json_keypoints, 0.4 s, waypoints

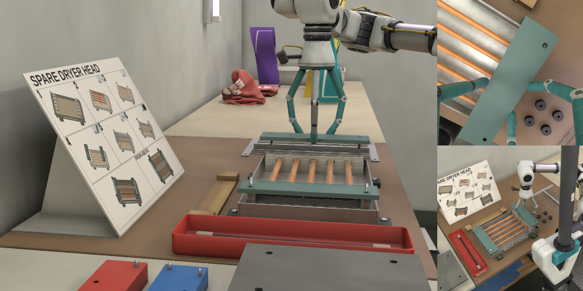R 451 -113 78, 0 1 -100, 4 -100 -1, 65, tips 0 -45 199, 29 21 199, -29 20 199. Camera 368 1149 325, 22 -95 -21, -97 -23 0
{"arm": {"points": [451.6, -114.8, 198.1, 449.6, -70.9, 78.6, 453.2, -155.7, 77.6], "thumb": [0.0, -45.2, 199.4], "index": [29.5, 20.6, 199.0], "middle": [-29.0, 20.3, 198.8]}}

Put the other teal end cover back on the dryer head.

{"arm": {"points": [452.1, -113.8, 183.6, 449.4, -77.9, 63.9, 452.5, -147.4, 63.2], "thumb": [0.0, -29.8, 198.1], "index": [25.0, 8.6, 197.5], "middle": [-25.9, 10.3, 197.6]}}
